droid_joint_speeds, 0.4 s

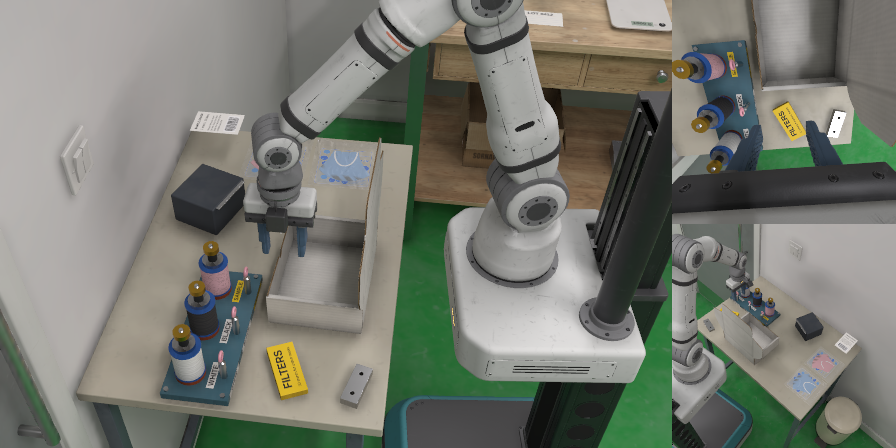R joints -9 13 122 0 45 106, 467 67 235, -1 0 -100, -99 11 1, 50. Torso joints 596. Base. Camera 361 985 1182, 1 -72 -70, -100 -2 0

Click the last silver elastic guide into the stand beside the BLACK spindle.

done
